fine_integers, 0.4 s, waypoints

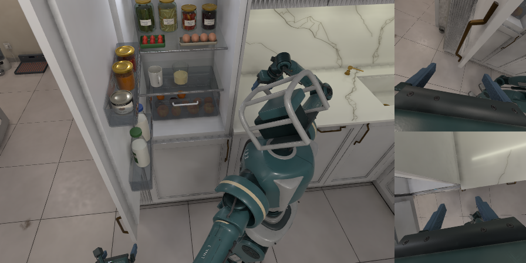R 300 -391 366, 38 -6 -92, -64 -74 -21, 70. L 357 536 104, 51 -57 -65, -66 -74 14, 110. Camera -93 624 1145, 43 -54 -72, -78 -62 0
29990,-39112,36649,-27987,10941,-5808,6968,35694,53586,10428,23928,-8217,10167,10977

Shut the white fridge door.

29997,-39137,36640,-27986,10945,-5806,6968,44603,53884,18601,21735,-12605,10225,10977
